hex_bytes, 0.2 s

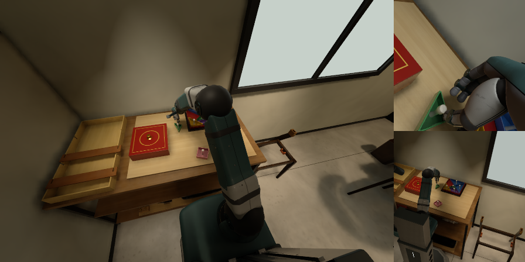R -136 631 655, 0 100 0, -41 0 91, 23, tips 15 28 125, 24 66 125, 7 66 125. Base. Camera 731, 0 75 66, 100 0 0

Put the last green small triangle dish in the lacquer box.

80180286B800800800C11800800800800800800800800800800800800
